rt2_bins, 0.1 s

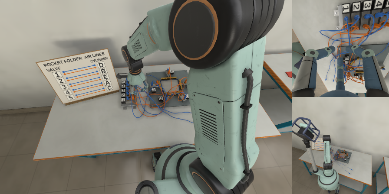R 408 220 994, -7 -1 -100, 81 -58 -5, 33, tips 0 -24 147, 21 12 146, -21 12 146. Base. Head -5 60. Camera 35 204 1551, 50 -4 -87, -9 -100 0

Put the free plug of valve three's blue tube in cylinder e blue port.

0 122 107 128 127 136 145 196 128 128 128 128 128 128 128 128 128 128 128 128 128 128
